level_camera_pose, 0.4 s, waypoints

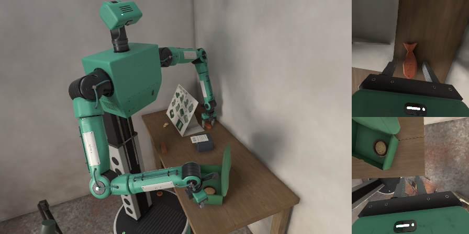R 31 838 689, 13 98 17, 41 10 -91, 28. L 171 1001 1571, -10 98 15, 94 4 33, 69. Base. Camera 1016, -5 50 87, 100 9 0
R508709422513598517541510409028 L543750643490598515594504533069 B500500500

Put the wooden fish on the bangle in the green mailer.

R508710422 L543750643490598515594505533029
